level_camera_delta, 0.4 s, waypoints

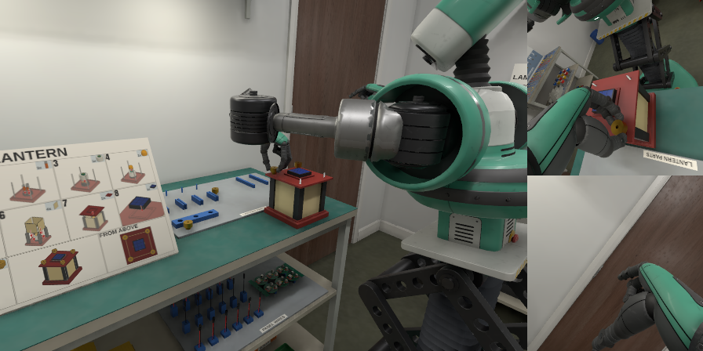R 399 87 1273, -40 76 51, -47 -65 60, 72, tips 16 -12 123, 15 106 123, 6 44 74, -10 40 66, -21 39 59. L 43 257 900, 1 100 0, -96 1 28, 19, tips 16 -29 125, 25 -63 126, 6 -63 125, -10 -43 55, -22 -42 51. Base. Camera 416, 1 30 95, 100 -4 0

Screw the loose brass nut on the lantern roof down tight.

R501500500499500500499t500501500m500500500l500500500 L501499500500425500506t500503500i500496500m500497500r500500500l500500500 B500500500
